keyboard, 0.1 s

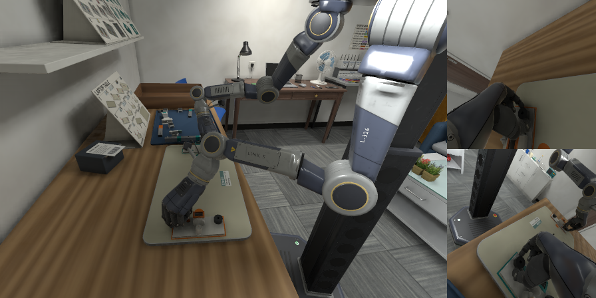R -33 466 809, 0 100 0, 44 0 -90, 16, tips 15 25 124, 15 69 125, 7 43 74, -10 40 66, -22 39 59. L -100 465 390, 0 100 0, 76 0 65, 17, tips 15 -24 124, 15 -69 126, 6 -43 74, -10 -40 66, -22 -39 59. Base. Camera 1298, 3 51 86, 100 -5 0

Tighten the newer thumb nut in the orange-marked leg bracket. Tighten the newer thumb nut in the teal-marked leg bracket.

R> x5 index 0 -1 0 L> f1 x6
